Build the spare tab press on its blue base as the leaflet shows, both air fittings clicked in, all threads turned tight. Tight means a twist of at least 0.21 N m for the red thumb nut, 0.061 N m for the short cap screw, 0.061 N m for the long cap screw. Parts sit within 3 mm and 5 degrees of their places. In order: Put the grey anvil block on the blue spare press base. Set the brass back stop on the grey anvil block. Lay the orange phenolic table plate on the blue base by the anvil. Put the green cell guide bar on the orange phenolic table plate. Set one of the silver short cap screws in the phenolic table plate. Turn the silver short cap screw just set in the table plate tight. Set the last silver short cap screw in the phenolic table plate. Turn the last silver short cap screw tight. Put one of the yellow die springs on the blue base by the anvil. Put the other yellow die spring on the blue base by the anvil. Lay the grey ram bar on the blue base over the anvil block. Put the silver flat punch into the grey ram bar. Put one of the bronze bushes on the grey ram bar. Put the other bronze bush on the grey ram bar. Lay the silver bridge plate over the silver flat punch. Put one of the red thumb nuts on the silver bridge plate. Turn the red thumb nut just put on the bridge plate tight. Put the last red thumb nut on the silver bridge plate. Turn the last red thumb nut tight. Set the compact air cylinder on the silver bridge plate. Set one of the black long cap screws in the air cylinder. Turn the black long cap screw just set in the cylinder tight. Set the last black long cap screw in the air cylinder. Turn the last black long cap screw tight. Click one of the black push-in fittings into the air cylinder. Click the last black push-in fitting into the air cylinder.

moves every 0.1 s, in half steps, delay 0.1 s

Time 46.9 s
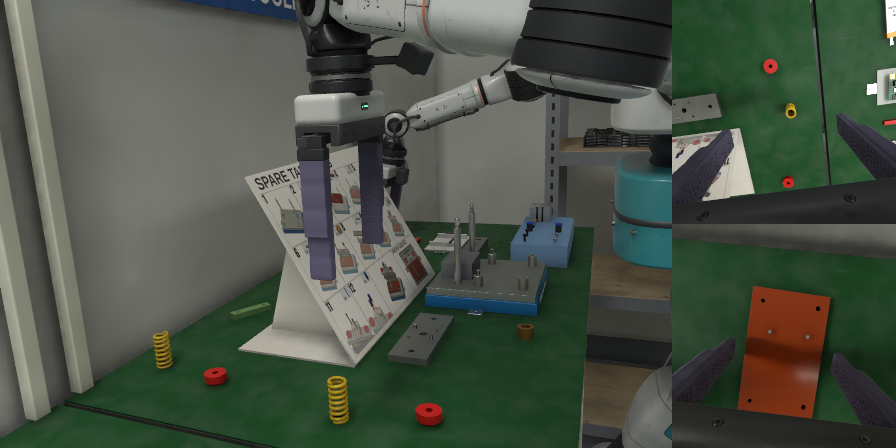C512 R522585602482598510547500588118e603497572 L501543405500600501459500409128e538491341

R500522500
R500514500
hold
hold
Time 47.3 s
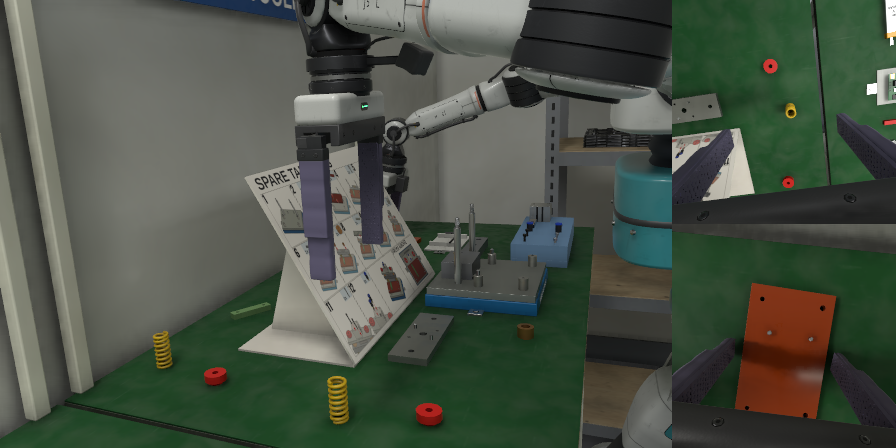C512 R522589602482598509546500589118e602500571 L501543405500600501459500409128e538491341

hold
R500500502500500500460
R500500502500500500460
R500500500500500500460
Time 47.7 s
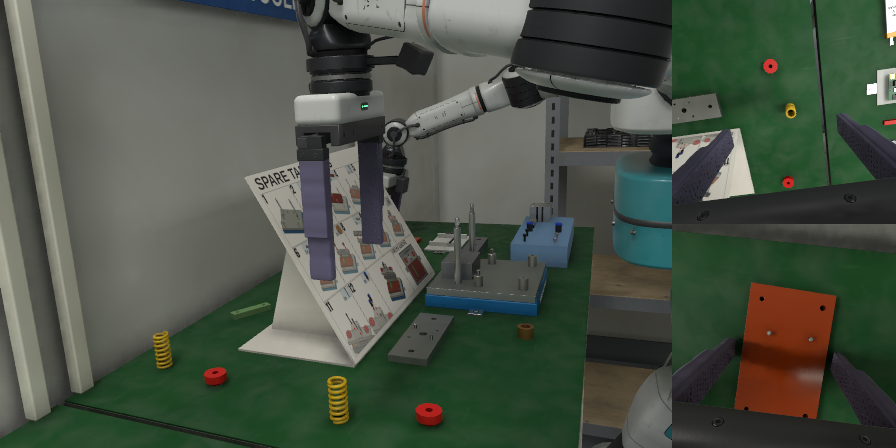C512 R522589602482598509546500589118e602500571 L501543405500600501459500409128e538491341

R500500498
hold
hold
hold
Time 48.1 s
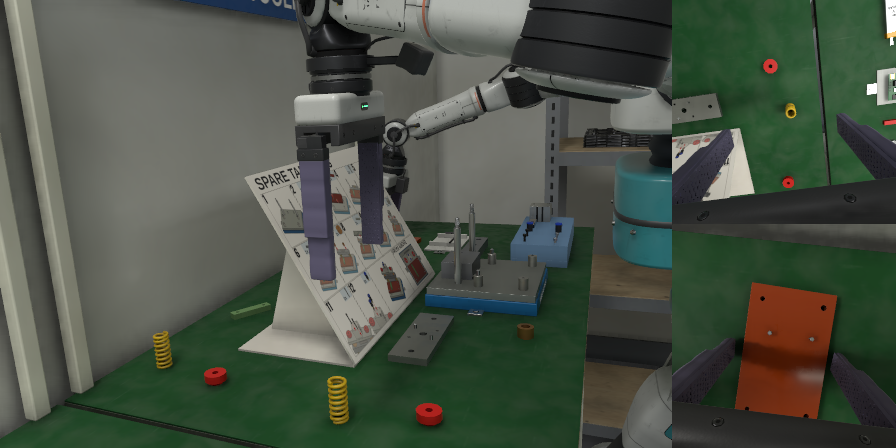C512 R522589602481598509546500589110e602500571 L501543405500600501459500409128e538491341

R500500500500500500460
R500500500500500500490
R500500500500500500490
R500494500500500500490
R502482498
R507460487500494500500
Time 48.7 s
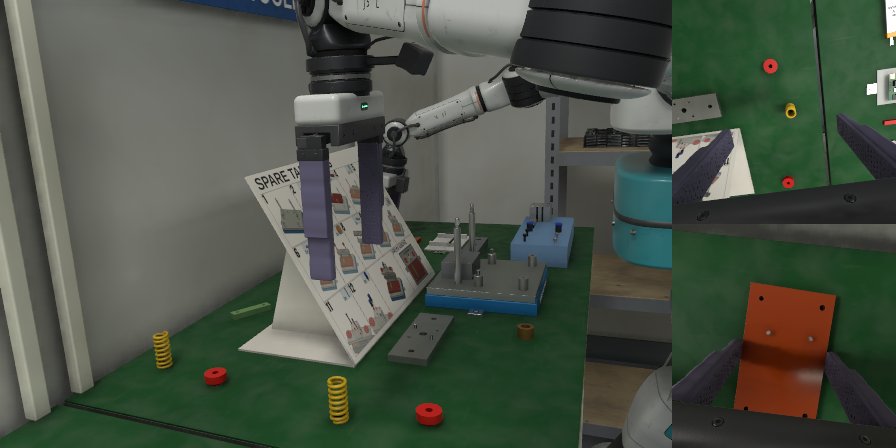C512 R522589602482598509546500589102e602500571 L501543405500600501459500409128e538491341

R513438470500486500500
R520420451500478498500e541440519
R531414436500472496500
R536412427500468496500
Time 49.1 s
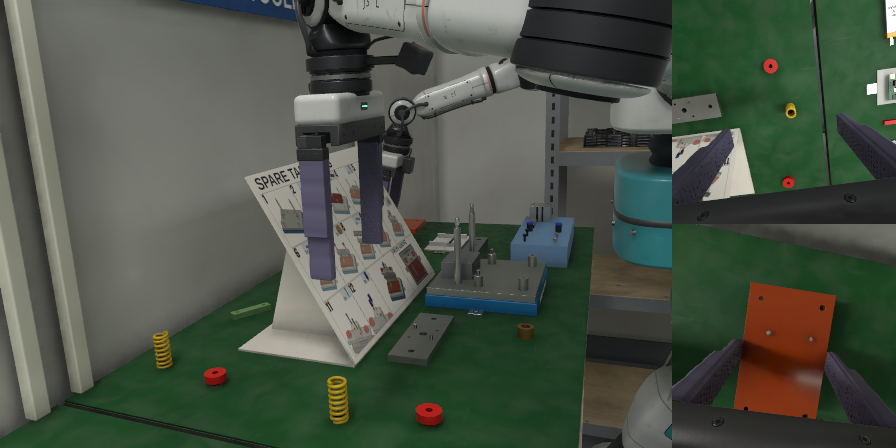C512 R526575594481598508535499594102e609491575 L501543405500600501459500409128e538491341

R535412425498466496500
R535410425498464496500
R535410423500464496500
R537412423499466494500
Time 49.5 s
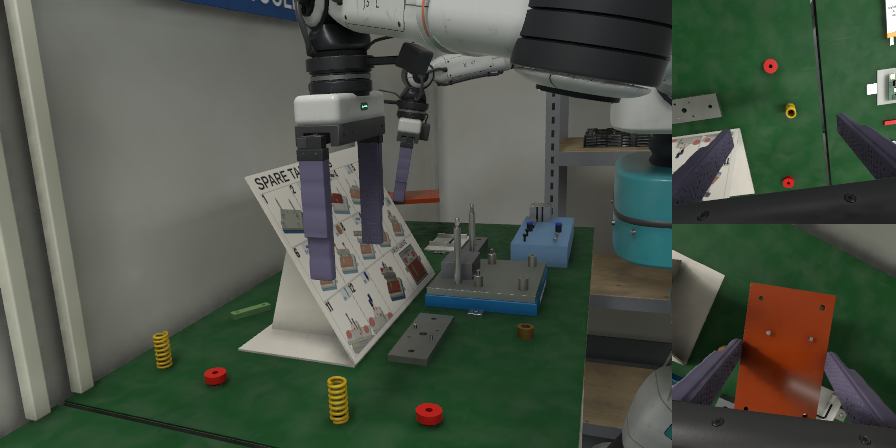C512 R534556578482598503509499600102e619481578 L501543405500600501459500409128e538491341

R537416421497464494500
R538430417498462496500
R541452408498458498500e524478499
R546478400498454498500e520486500
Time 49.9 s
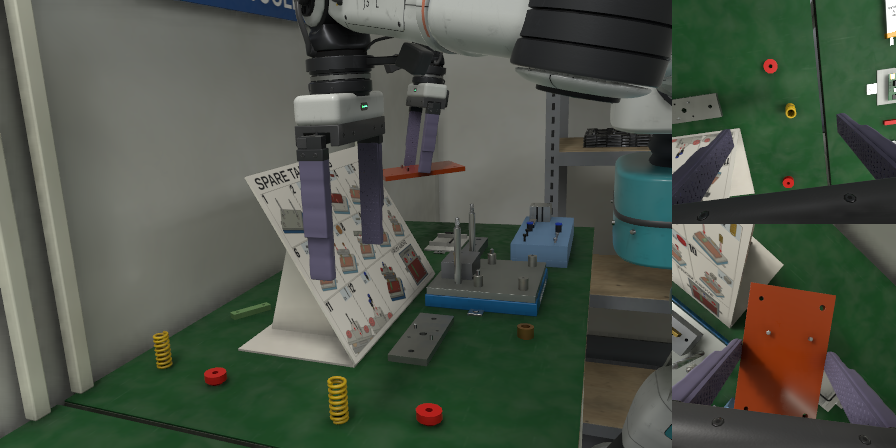C512 R542540560484599498482499598102e625475578 L501543405500600501459500409128e538491341

R550502393498452500500e516498502
R551514391496450500500e510502503
R551516391496450500500
R551516389496450500500
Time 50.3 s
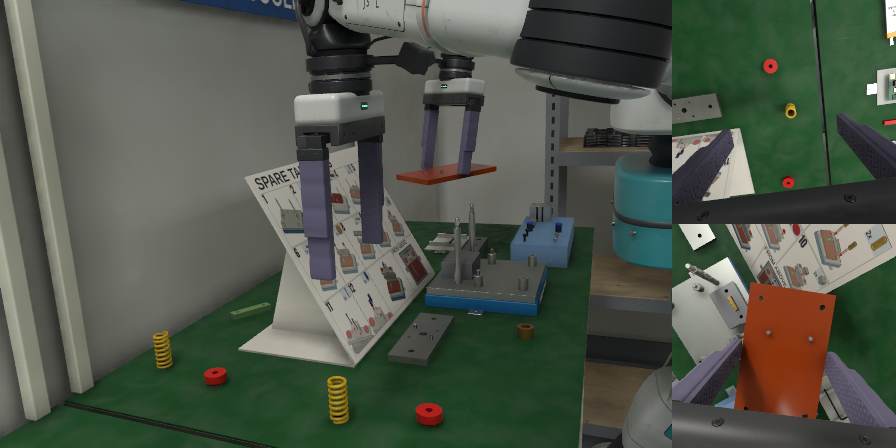C512 R553540538485599492448499585102e629474578 L501543405500600501459500409128e538491341

R553516389496448500500
R551516389494450503500
R551518391494452503500e466494488
R545522406496456500500e460492487
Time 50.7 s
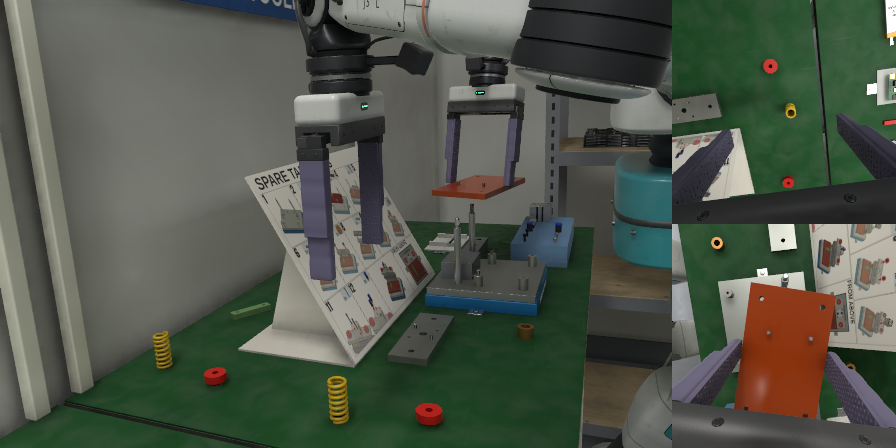C512 R564544514488598485420499560102e626474578 L501543405500600500459500409128e538491341

R534528427498466500500e460498489
R523536453496480500500e471510493
R512542478498490500500e482516500
R503546496e486520502
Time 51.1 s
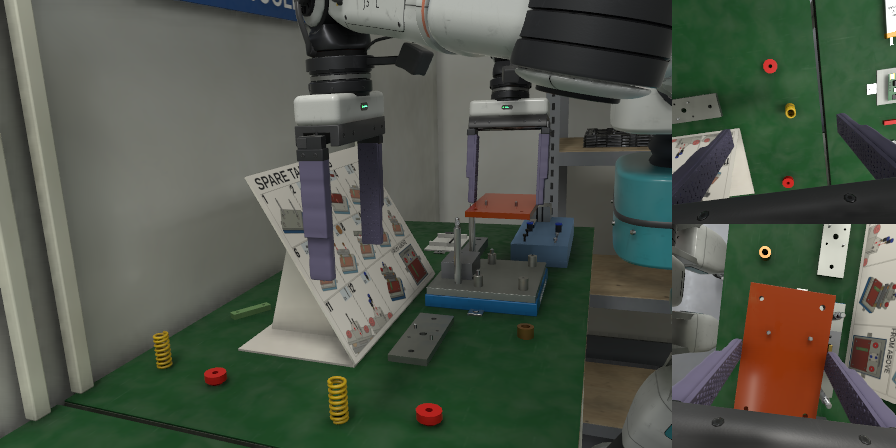C512 R571551501491598481409499542102e618473575 L501543405500600501459500409128e538491341

R500546500e488520501
R500546500e488520499
R500546500e490522503
R498544500e488520499
